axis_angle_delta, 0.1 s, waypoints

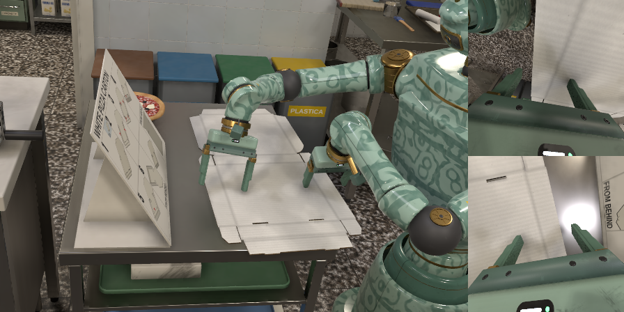R 660 -125 878, 25 32 -91, 96 -22 19, 97. L 401 -79 870, -12 -37 -92, 98 -22 -4, 90. Base. Camera 1109 814 1578, -38 -77 -51, -92 39 10

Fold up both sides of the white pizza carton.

right position: -2.4 0.2 -1.1; rotation: 0.16 0.96 -0.24 6.3; gripper: 9.9
left position: -2.6 1.2 -0.2; rotation: 0.23 0.66 -0.72 2.1; gripper: 9.0
base: 0.0 0.0 0.0
